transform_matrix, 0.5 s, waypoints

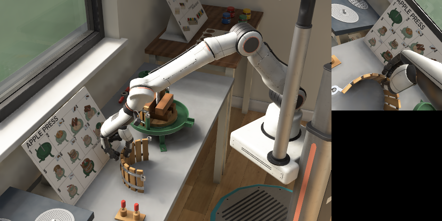R 299 660 106, -11 -13 -99, 64 75 -17, 18, tips 21 46 176, 34 86 178, 9 86 178, -14 57 94, -30 55 84. Base. Camera -811 1271 1148, 67 -50 -56, -60 -80 0
matrix: -0.763 0.638 -0.106 0.299 0.646 0.752 -0.131 0.660 -0.003 -0.169 -0.986 0.106; gripper: 0.018; thumb: 0.021 0.046 0.176; index: 0.034 0.086 0.178; middle: 0.009 0.086 0.178; ring: -0.014 0.057 0.094; little: -0.030 0.055 0.084
base: 0.000 0.000 0.000

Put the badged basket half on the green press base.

matrix: -0.762 0.639 -0.106 0.299 0.647 0.751 -0.128 0.660 -0.003 -0.166 -0.986 0.102; gripper: 0.000; thumb: 0.023 0.068 0.170; index: 0.032 0.074 0.175; middle: 0.008 0.075 0.174; ring: -0.014 0.057 0.088; little: -0.029 0.057 0.079
